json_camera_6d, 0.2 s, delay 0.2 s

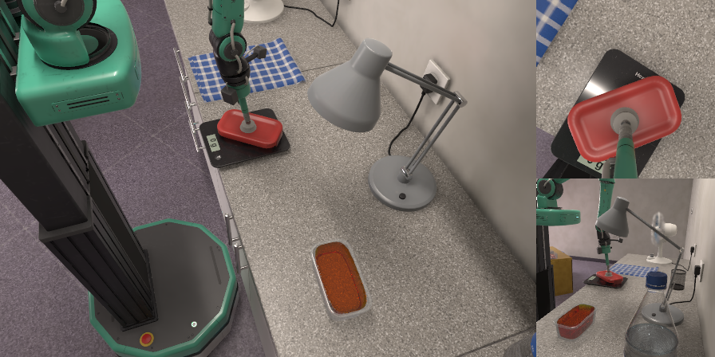R -51 -140 1059, 13 55 82, 81 42 -40, 0. Camera 813, 1 -60 -80
{"arm": {"position": [-0.051, -0.140, 1.059], "rotation": [0.568, -0.721, 0.396, 0.813, 0.418, -0.405], "gripper": 0.000}}

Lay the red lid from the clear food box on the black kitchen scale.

{"arm": {"position": [-0.052, -0.133, 1.067], "rotation": [0.568, -0.725, 0.391, 0.812, 0.416, -0.408], "gripper": 0.000}}
